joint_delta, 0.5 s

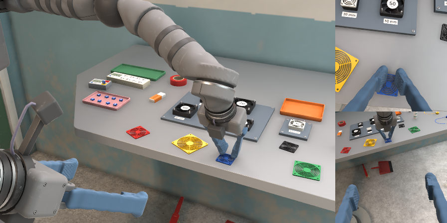R joints 37 65 -27 104 -92 79 -68, 546 -272 192, 31 75 -58, 93 -37 1, 124. L joints 90 -5 -124 38 -117 98 88, 701 123 23, 12 45 -89, 96 -28 -1, 14. Camera 747 -659 537, -22 86 -47, 97 24 -1

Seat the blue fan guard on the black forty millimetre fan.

R500500500499500500499500 L493478510501506516544500
